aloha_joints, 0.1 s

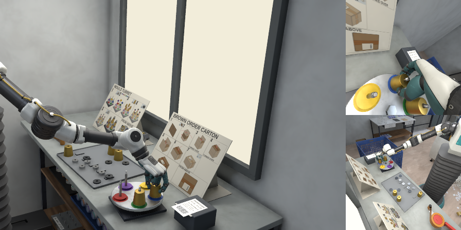R joints 11 52 48 20 -52 62, 316 -778 94, 0 0 -100, 18 -98 0, 34, tips 14 22 124, 24 71 125, 5 70 125, -10 43 56, -22 42 51. Torso joints 438. Base. Camera -797 -1441 827, 83 46 -31, 50 -86 7
[0.192, 0.916, 0.830, 0.354, -0.907, 1.075, 0.35, 0.014, 0.022, 0.124, 0.024, 0.071, 0.125, 0.005, 0.070, 0.125, -0.010, 0.043, 0.056, -0.022, 0.042, 0.051, 0.438, 0.000, 0.000, 0.000]

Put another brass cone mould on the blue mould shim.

[0.193, 0.916, 0.829, 0.354, -0.907, 1.075, 0.20, 0.015, 0.032, 0.122, 0.023, 0.066, 0.124, 0.005, 0.065, 0.124, -0.010, 0.043, 0.056, -0.021, 0.041, 0.052, 0.438, 0.000, 0.000, 0.000]
